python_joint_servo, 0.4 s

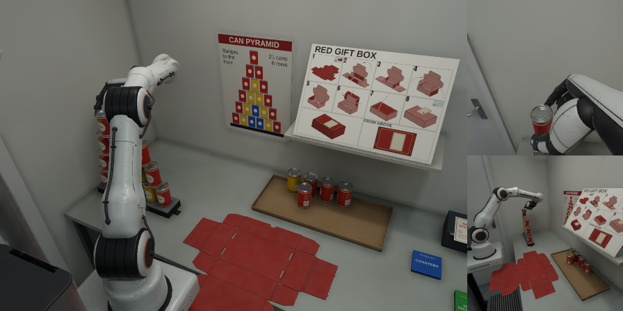R joints -22 35 70 30 102 -86, 515 442 380, -63 28 -73, 25 96 16, 42, tips 21 22 177, 21 110 178, 9 63 97, -15 58 85, -31 57 77. Torso joints 525. Base. Camera -332 -517 1011, 72 38 -58, 42 -90 -6
arm.servo_j([-0.380, 0.612, 1.214, 0.521, 1.781, -1.499])
arm.gripper.move(0.042)
arm.move_thumb(0.021, 0.022, 0.177)
arm.move_index(0.021, 0.110, 0.178)
arm.move_middle(0.009, 0.063, 0.097)
arm.move_ring(-0.015, 0.058, 0.085)
arm.move_little(-0.031, 0.057, 0.077)
torso.move(0.525)
base.move(0.000, 0.000, 0.000)

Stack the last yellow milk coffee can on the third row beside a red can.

arm.servo_j([-0.379, 0.604, 1.183, 0.506, 1.806, -1.477])
arm.gripper.move(0.041)
arm.move_thumb(0.021, 0.024, 0.177)
arm.move_index(0.021, 0.109, 0.178)
arm.move_middle(0.009, 0.062, 0.104)
arm.move_ring(-0.015, 0.058, 0.090)
arm.move_little(-0.030, 0.056, 0.084)
